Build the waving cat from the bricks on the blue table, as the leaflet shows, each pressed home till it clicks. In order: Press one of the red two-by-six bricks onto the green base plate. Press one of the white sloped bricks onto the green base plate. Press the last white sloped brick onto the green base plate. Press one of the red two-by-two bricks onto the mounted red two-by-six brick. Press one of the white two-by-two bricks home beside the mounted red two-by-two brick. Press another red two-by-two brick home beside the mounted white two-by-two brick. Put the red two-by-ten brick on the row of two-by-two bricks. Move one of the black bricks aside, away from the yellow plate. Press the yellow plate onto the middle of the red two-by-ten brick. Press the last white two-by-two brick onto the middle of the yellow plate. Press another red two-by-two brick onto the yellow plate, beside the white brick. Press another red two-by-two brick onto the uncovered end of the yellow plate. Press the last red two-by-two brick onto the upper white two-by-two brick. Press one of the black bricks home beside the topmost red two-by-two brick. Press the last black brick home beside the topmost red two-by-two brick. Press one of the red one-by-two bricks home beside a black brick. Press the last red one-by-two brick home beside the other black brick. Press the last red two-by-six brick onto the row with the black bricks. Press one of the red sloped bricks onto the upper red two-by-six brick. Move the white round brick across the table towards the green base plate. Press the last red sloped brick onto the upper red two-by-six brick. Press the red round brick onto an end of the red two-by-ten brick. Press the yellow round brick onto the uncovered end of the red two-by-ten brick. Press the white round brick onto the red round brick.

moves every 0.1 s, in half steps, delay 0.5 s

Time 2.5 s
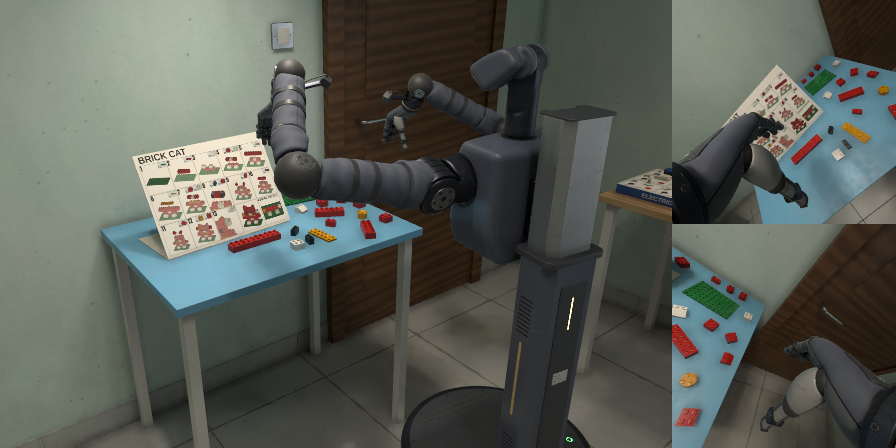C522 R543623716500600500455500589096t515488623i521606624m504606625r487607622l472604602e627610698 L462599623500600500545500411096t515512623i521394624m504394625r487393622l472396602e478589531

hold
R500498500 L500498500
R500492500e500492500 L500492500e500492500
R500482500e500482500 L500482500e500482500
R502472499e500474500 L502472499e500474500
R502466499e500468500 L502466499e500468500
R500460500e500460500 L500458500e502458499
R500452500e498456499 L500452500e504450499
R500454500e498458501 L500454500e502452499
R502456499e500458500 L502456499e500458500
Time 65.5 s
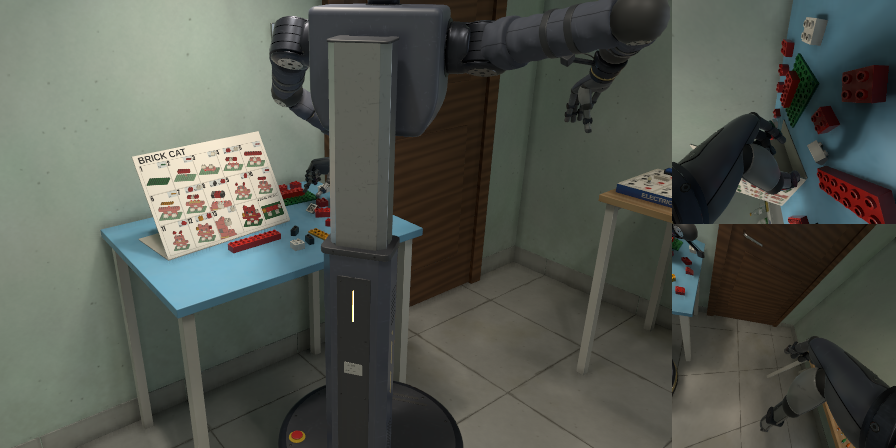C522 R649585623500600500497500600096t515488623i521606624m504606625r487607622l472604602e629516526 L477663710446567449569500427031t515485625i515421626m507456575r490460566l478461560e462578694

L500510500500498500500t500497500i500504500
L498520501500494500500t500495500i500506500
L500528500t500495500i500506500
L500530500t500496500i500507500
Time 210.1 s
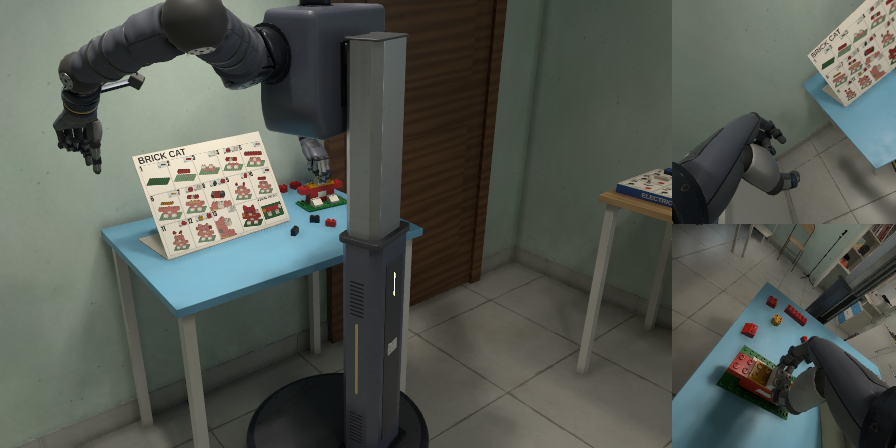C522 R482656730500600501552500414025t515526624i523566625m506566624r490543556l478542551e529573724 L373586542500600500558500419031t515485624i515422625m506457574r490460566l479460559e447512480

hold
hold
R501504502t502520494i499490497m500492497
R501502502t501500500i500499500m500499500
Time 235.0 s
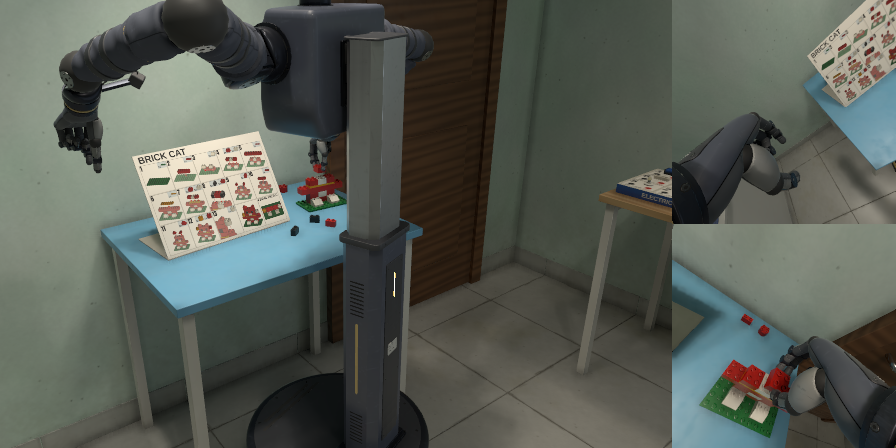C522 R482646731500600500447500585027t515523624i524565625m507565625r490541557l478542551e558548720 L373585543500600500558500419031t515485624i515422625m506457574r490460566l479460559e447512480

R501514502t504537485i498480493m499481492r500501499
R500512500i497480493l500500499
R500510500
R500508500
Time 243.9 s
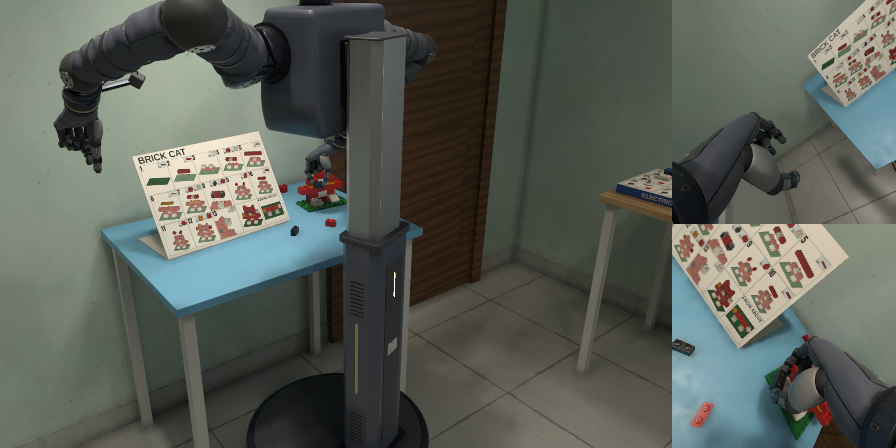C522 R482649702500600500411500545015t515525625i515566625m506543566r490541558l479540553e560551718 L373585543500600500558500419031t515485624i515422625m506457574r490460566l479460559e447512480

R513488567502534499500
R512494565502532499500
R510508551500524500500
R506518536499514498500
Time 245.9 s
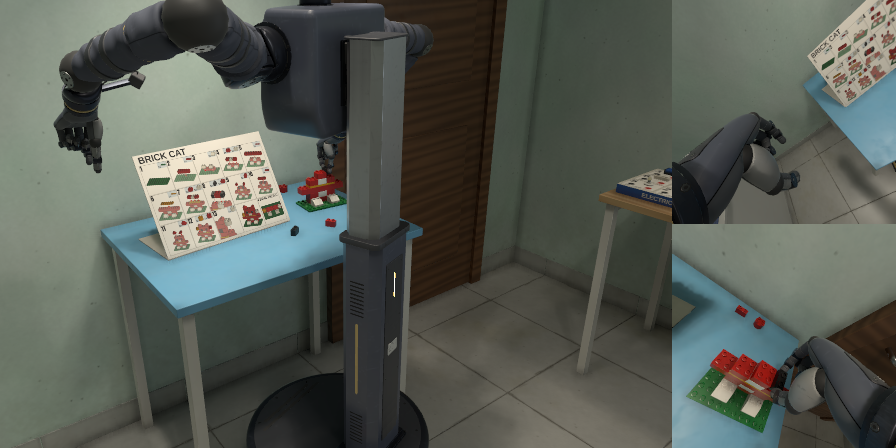C522 R487649734500600500447500585016t515525624i515566625m506545562r490543556l478542551e558544721 L373585543500600500558500419031t515485624i515422625m506457574r490460566l479460559e447512480

R500512500
R500514500
R500514500
hold
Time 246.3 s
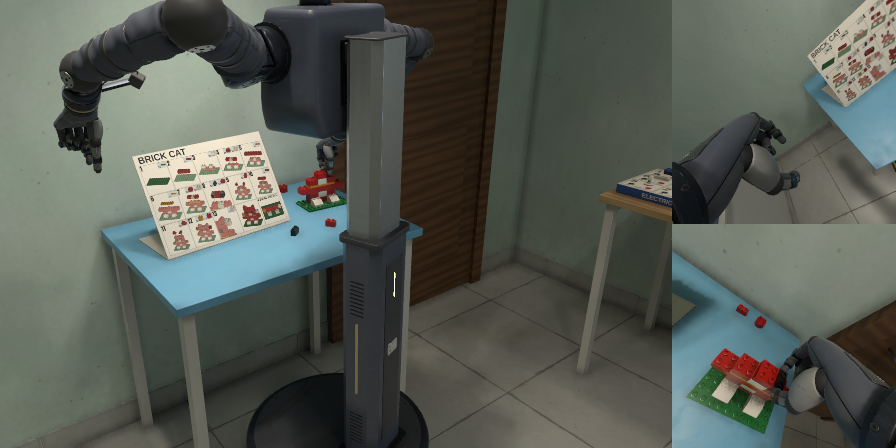C522 R487650734500600500447500585016t515525624i515566625m506545562r490543556l478542551e559547720 L373585543500600500558500419031t515485624i515422625m506457574r490460566l479460559e447512480

R502512499500500500500
R502508499
R502504499
hold
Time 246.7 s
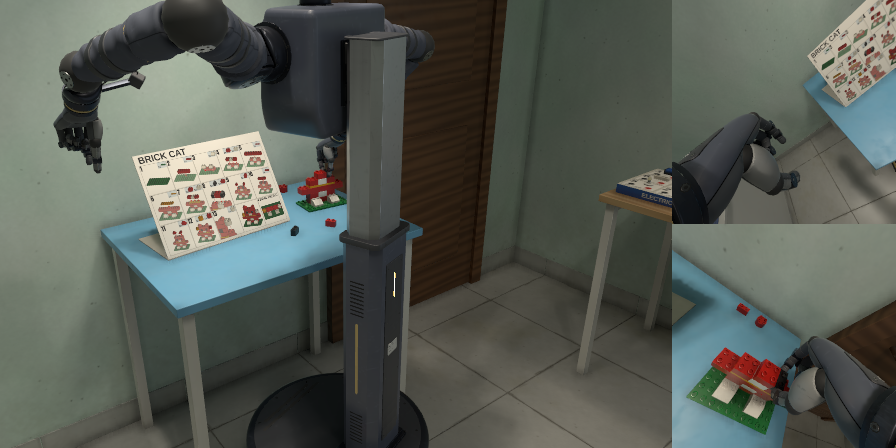C522 R487652734500600500447500585016t515525624i515566625m506545562r490543556l478542551e559549719 L373585543500600500558500419031t515485624i515422625m506457574r490460566l479460559e447512480

hold
hold
R500504500t501509498i501491498
R500502500t500499500i500499500
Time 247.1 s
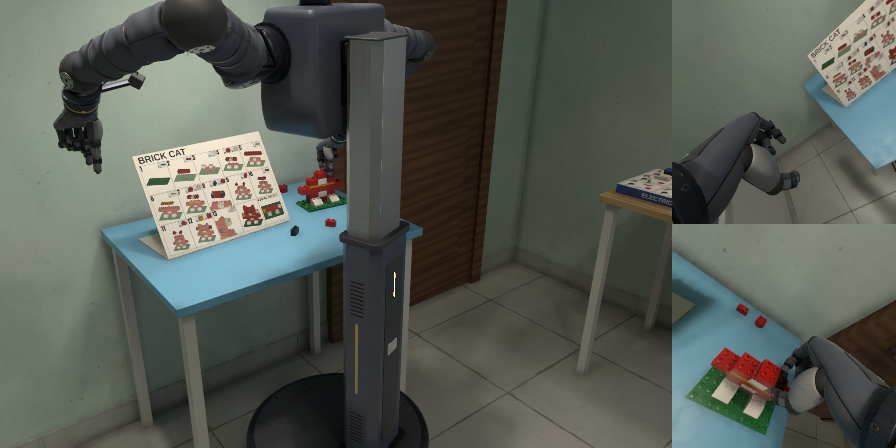C522 R487652734500600501447500585016t515525624i515566625m506545562r490543556l478542551e559549719 L373586543500600500558500419031t515485624i515422625m506457574r490460566l479460559e447512480

R500500500t500498500i500501500
Rt500497500i500503500
Rt500497500i500504500
R502494499t500493500i500510500m500499503r500499502l500499501
R499472496500496500500t500493500i500510500m500499506r500497503l501497503
R495452489500488500500r500498506l500499504
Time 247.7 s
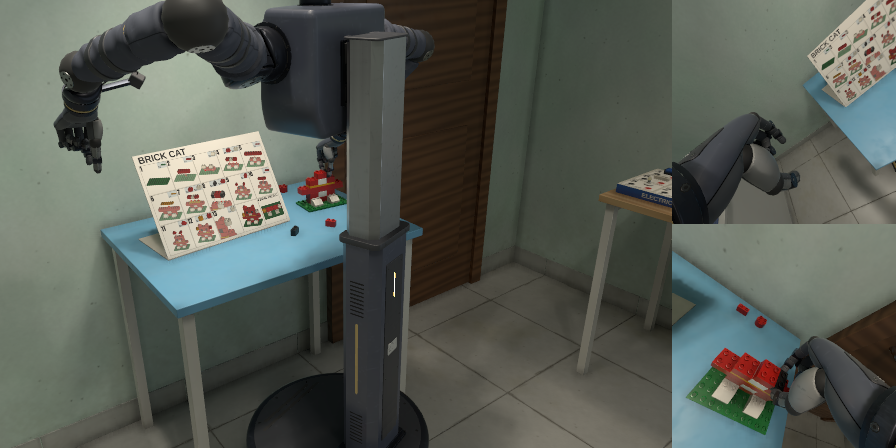C522 R487651734500600500447500585018t515523624i515567626m506545562r490543556l478542551e559548720 L373585543500600500558500419031t515485624i515422625m506457574r490460566l479460559e447512480

R489456470500478500500m500500506r500499504l500499503
R484470452500468500500m500500506r500500503l501499506
R485484448500464500500r500500502
R486492450498464501500m500500503r500500502
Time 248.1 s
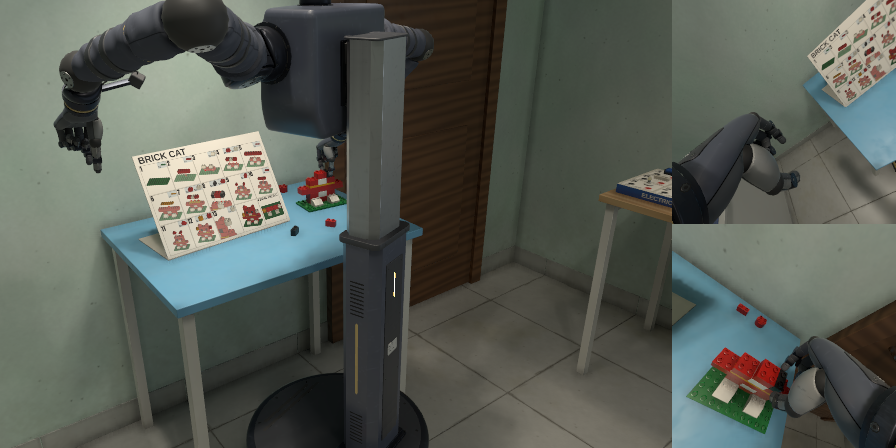C522 R487650733500600500447500585026t515518624i515574626m506544564r490542557l478541551e559548720 L373585543500600500558500419031t515485624i515422625m506457574r490460566l479460559e447512480

R486498450498464501500r500500502
R486500452500462500500r500500502
R485502454500462500500r500500502
R485504456500464500500r500500502
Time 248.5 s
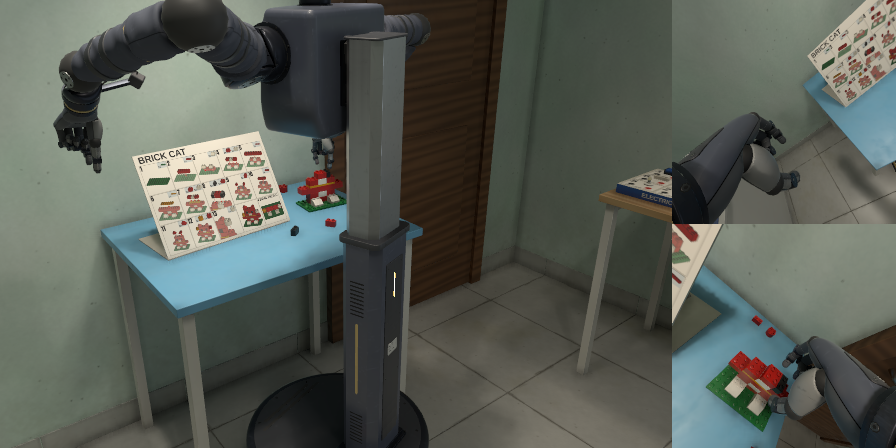C522 R484642726500600501432500573032t515515624i515579626m506544572r490540562l479539557e556537723 L373585543500600500558500419031t515485624i515422625m506457574r490460566l479460559e447512480

R485504456500464500500
R485506456500464500500
R486508458498464501500
R488508460498464501500
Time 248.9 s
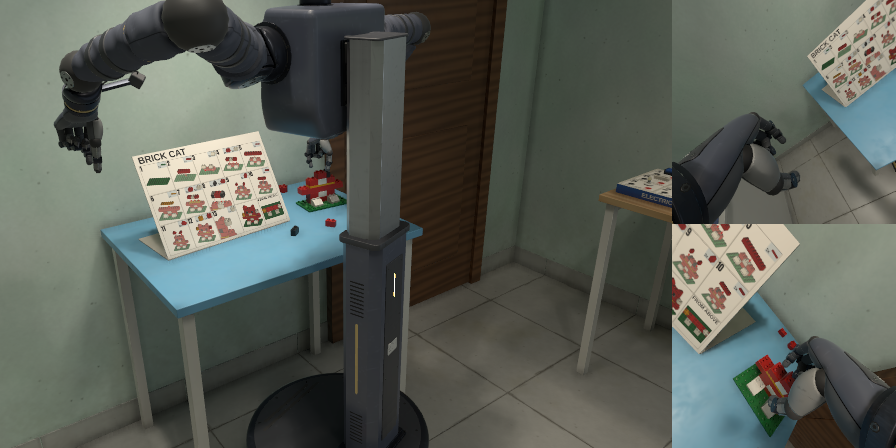C522 R481641715500600500414500551032t515515624i515579626m506544574r490540564l479539559e556536723 L373585543500600500558500419031t515485624i515422625m506457574r490460566l479460559e447512480

R487508460500462500500
R487510460500462500500
R489510462500464500500
R489510462500464500500
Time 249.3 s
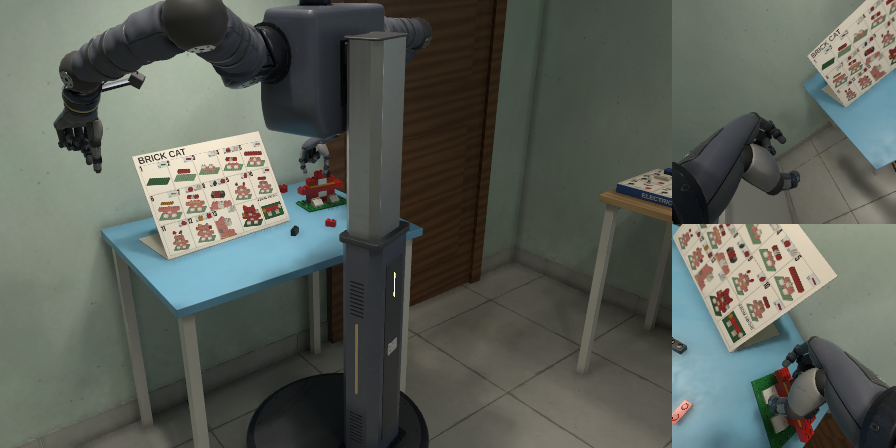C522 R478643706500600500403500526032t515515624i515579626m506544574r490540566l479539559e557540722 L373585543500600500558500419031t515485624i515422625m506457574r490460566l479460559e447512480

R487512462500462500500
R488512464500462500500
R490512463500462500500
R490514463500462500500
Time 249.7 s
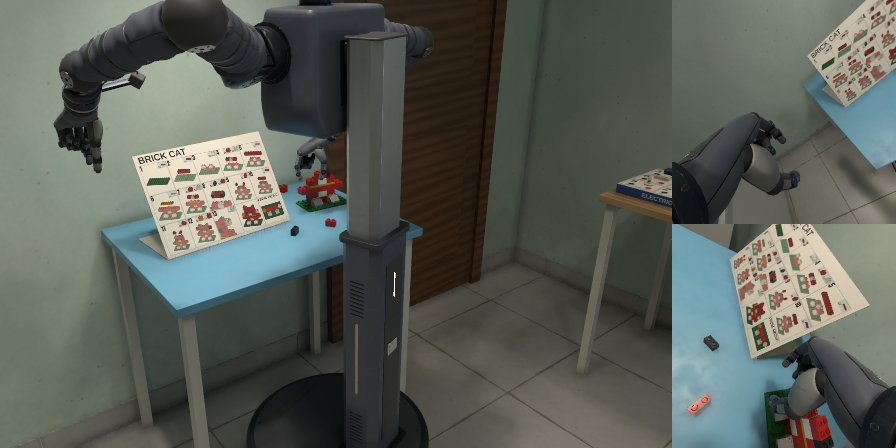C522 R475645697500600500400500498032t515515624i515579626m506544574r490540566l479539559e558546720 L373585543500600500558500419031t515485624i515422625m506457574r490460566l479460559e447512480

R490516463500464500500
R490516463500464500500
R490516465500462500500
R489516468500462500500
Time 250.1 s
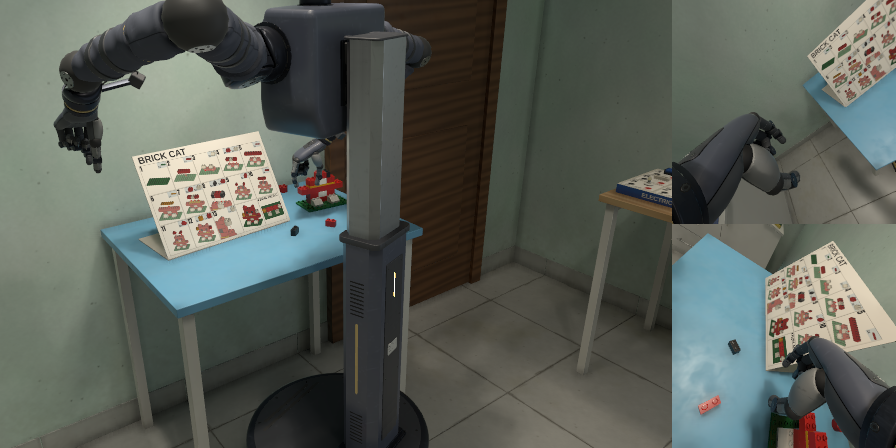C522 R473647689500600500404500471032t515515624i515579626m506544574r490540566l479539559e557553720 L373585543500600500558500419031t515485624i515422625m506457574r490460566l479460559e447512480

R489516468500462500500
R491518467500462500500
R491518467500464500500
R491520467500464500500
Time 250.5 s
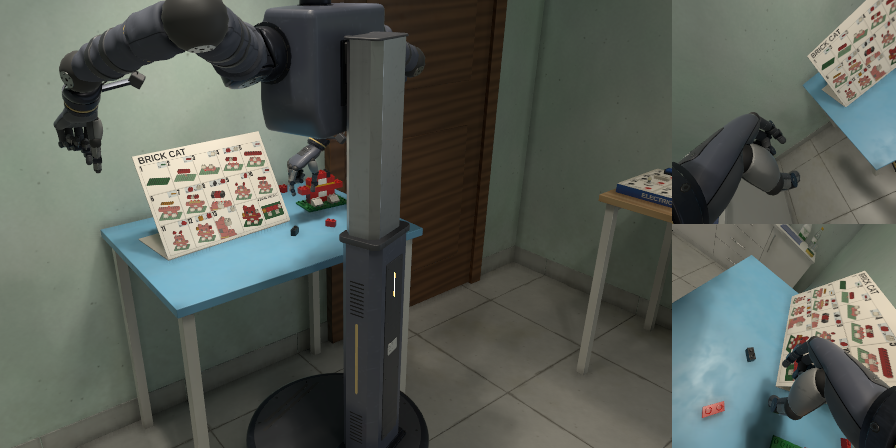C522 R470651681500600500416500446032t515515624i515579626m506544574r490540566l479539559e553560720 L373585543500600500558500419031t515485624i515422625m506457574r490460566l479460559e447512480

R489522470500462500500
R490522472500464500500
R492524473500464500500
R493526475500466500500
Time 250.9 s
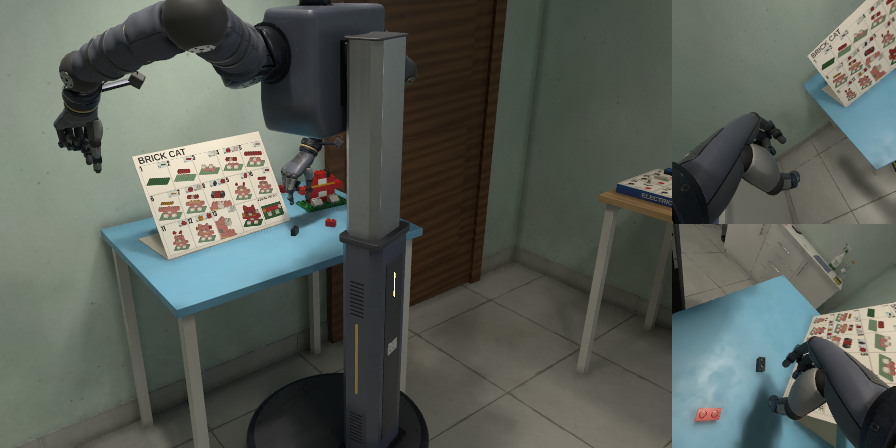C522 R468654674500600500435500424032t515515624i515579626m506544574r490540566l479539559e547568721 L373585543500600500558500419031t515485624i515422625m506457574r490460566l479460559e447512480

R493530477500476500500
R493534481500488500500
R497524488
hold
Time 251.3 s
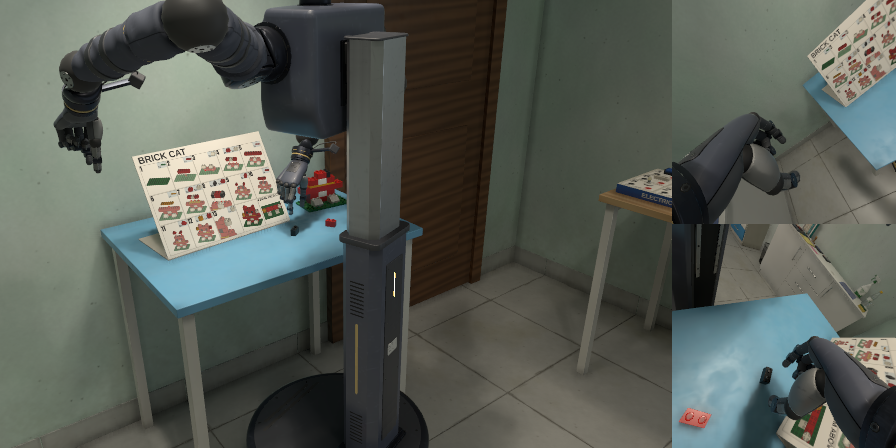C522 R466659667500600500458500409032t515515624i515579626m506544574r490540566l479539559e539576719 L373585543500600500558500419031t515485624i515422625m506457574r490460566l479460559e447512480

hold
hold
R502510501t500505501i500495500
R502524501
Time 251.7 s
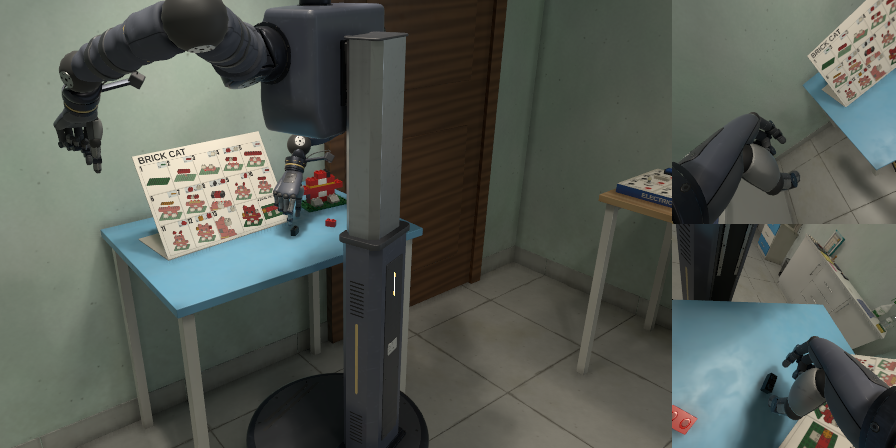C522 R464666662500600500472500404032t515515624i515579626m506544574r490540566l479539559e532583717 L373585543500600500558500419031t515485624i515422625m506457574r490460566l479460559e447512480

R502528501t500505500i500494500
R501526502t500505500i500494500
R500522500t500505500i500494500
R500514500t500504500i500494500
R500506500t500505500i500494500
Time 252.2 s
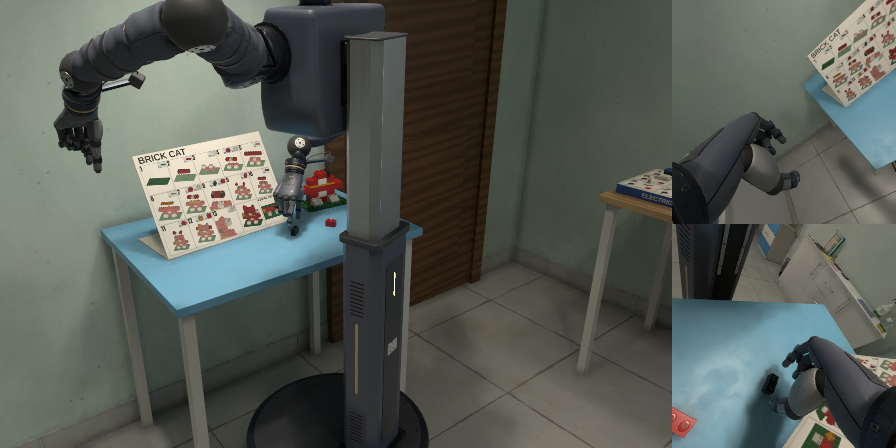C522 R465667662500600500472500404031t515515624i515578626m506544574r490540566l479539559e532584716 L373585543500600500558500419031t515485624i515422625m506457574r490460566l479460559e447512480

Rt500505500i500494500
Rt500502499i500497499
R500496500t501506498i501493498m500500499r500500499l500500499
R501472502t501511497i502490497m500500497r500500497l500500498
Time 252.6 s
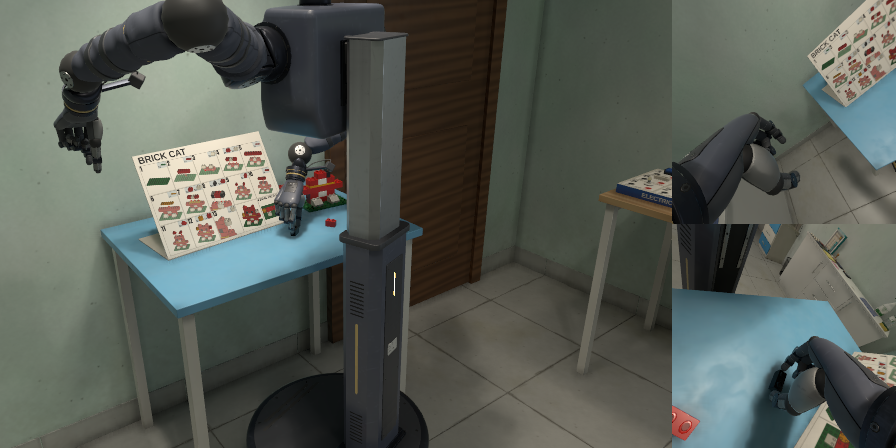C522 R465673662500600500472500404021t515522625i515571626m506544574r490540566l479539559e531587715 L373585543500600500558500419031t515485624i515422625m506457574r490460566l479460559e447512480

R500442508500496500500t501513497i502489497l501500497
R504428530500482500500i502489497m500500497r500500497
R510426555500470500500i501489497m500500497r500500497l501501497
R513432575500466500500m500500497
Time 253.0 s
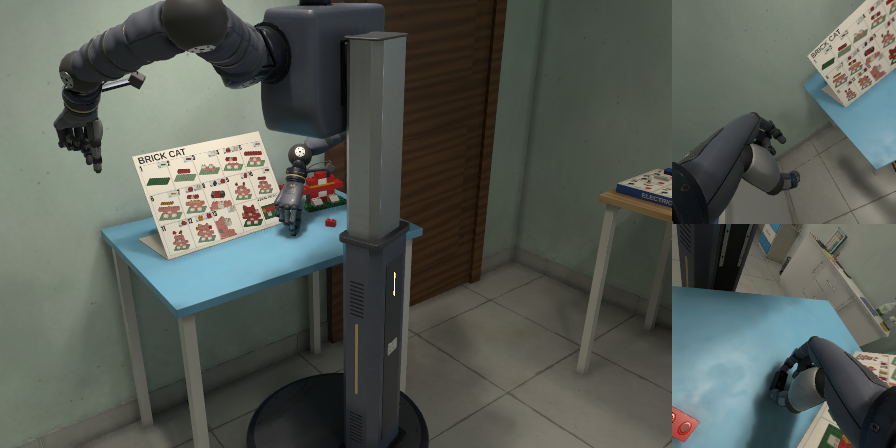C522 R465673662500600500472500404017t515524625i515567626m506544574r490540566l479539559e531587715 L373585543500600500558500419031t515485624i515422625m506457574r490460566l479460559e447512480

R514440585500464500500m500500497r500500497l500500498
R515450589499464498500m500500497r500500497l500500498
R516456591499464498500
R517464595499464498500m500500497r500501498l500501498
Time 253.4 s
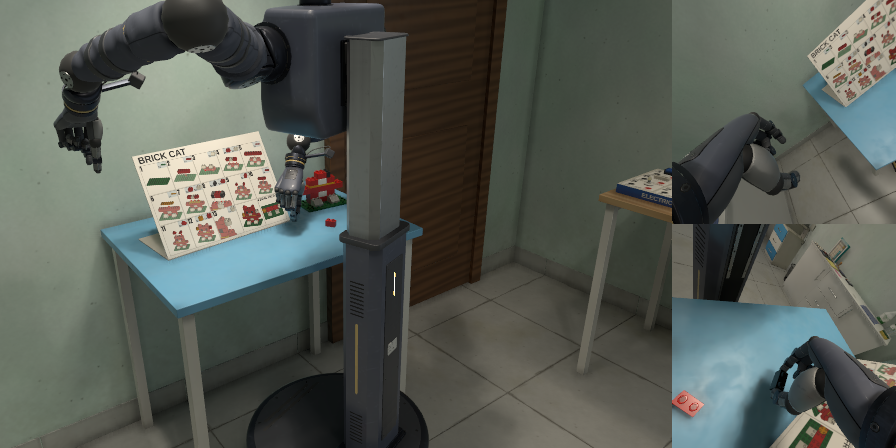C522 R466661667500600500481500402016t515525624i516566625m506544570r490540562l479539556e533581718 L373585543500600500558500419031t515485624i515422625m506457574r490460566l479460559e447512480

R518468599500464500500
R518474599500464500500
R518480599501466498500m500501498r499501499l500501499
R516486599501466498500
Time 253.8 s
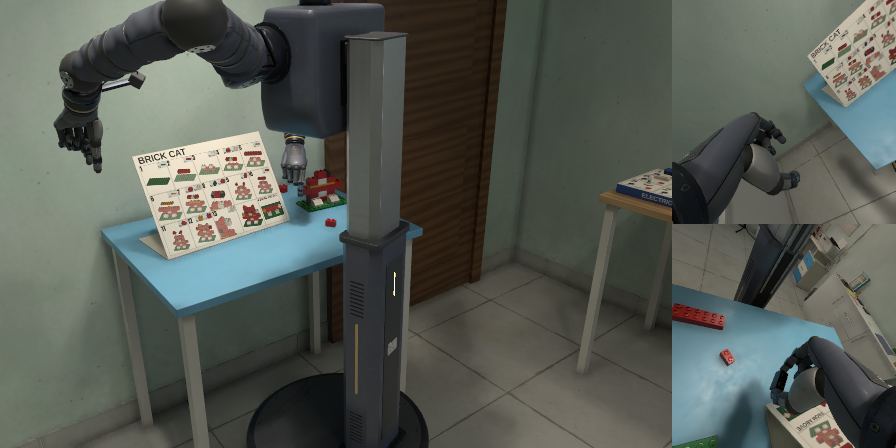C522 R469648685500600500507500400016t515525624i515566625m507544567r490540559l479539553e534571724 L373585543500600500558500419031t515485624i515422625m506457574r490460566l479460559e447512480

R517494595502468499500
R513510573502476499500r500501499l500501499
R508520550502488499500
R505516524502494499500
